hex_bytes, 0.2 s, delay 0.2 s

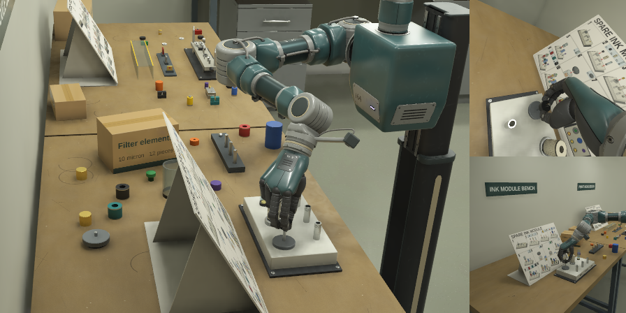R 136 713 1211, 0 100 -2, -52 -2 -86, 18, tips 15 31 124, 24 64 125, 7 64 125, -10 43 56, -22 42 51. Base. Camera 803, 2 43 90, 100 -5 0

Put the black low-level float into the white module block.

80B7FE837800800800F65800800800800800800800800800800800800800800800800800800
